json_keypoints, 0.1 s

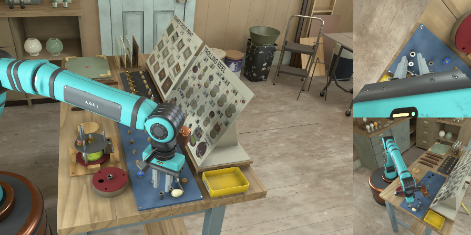R 520 -701 56, 0 0 -100, -49 87 0, 26. Camera 113 -1252 742, 53 65 -54, 80 -60 6
{"arm": {"points": [520.6, -700.6, 176.2, 531.6, -720.8, 56.2, 508.9, -680.4, 56.3]}}

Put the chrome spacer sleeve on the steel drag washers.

{"arm": {"points": [521.3, -699.7, 169.6, 532.1, -719.8, 49.5, 509.5, -679.3, 49.6]}}
